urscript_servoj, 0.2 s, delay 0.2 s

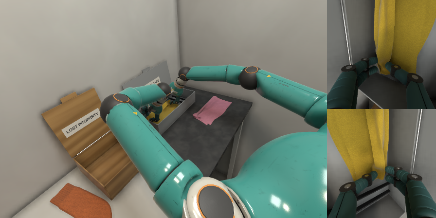R joints 123 30 -92 42 99 -51 12, 785 -7 841, 48 24 -84, 74 40 54, 17, tips 0 -18 145, 12 16 146, -12 16 146. L joints 133 49 -107 82 -103 69 -85, 697 160 840, 48 25 -84, -75 -39 -54, 16, tips 0 17 145, 12 -16 146, -12 -16 147. Torso joints 342. Base. Camera -17 327 1392, 77 -28 -57, -41 -91 -11
servoj([2.1540, 0.5167, -1.6096, 0.7244, 1.7254, -0.8982, 0.2086]) # right
rq_move(222) # right
set_thumb([0.000, -0.018, 0.145]) # right
set_index([0.012, 0.016, 0.146]) # right
set_middle([-0.012, 0.016, 0.146]) # right
servoj([2.3157, 0.8479, -1.8739, 1.4316, -1.7993, 1.1986, -1.4873]) # left
rq_move(223) # left
set_thumb([0.000, 0.017, 0.145]) # left
set_index([0.012, -0.016, 0.146]) # left
set_middle([-0.012, -0.016, 0.147]) # left
set_torso([0.342])
set_base([0.000, 0.000, 0.0000])

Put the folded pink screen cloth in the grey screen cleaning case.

servoj([2.2837, 0.6693, -1.6119, 0.9225, 1.7744, -1.0681, 0.2679]) # right
rq_move(207) # right
set_thumb([0.000, -0.021, 0.146]) # right
set_index([0.012, 0.021, 0.147]) # right
set_middle([-0.012, 0.020, 0.147]) # right
servoj([2.4327, 0.8789, -1.7892, 1.4758, -1.6392, 1.3443, -1.5452]) # left
rq_move(208) # left
set_thumb([0.000, 0.021, 0.146]) # left
set_index([0.012, -0.020, 0.147]) # left
set_middle([-0.012, -0.020, 0.147]) # left
set_torso([0.343])
